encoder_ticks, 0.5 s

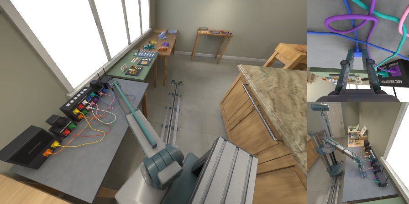R joints 18 84 173 173 -15 -58 30, 894 -329 26, 36 -34 -87, 68 73 -1, 20. Torso joints 655. Base. Camera 7 109 805, 45 -52 -73, -76 -65 0
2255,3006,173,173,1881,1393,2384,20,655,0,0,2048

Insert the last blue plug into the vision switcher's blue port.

2235,3063,153,153,1980,1367,2181,0,655,0,0,2048
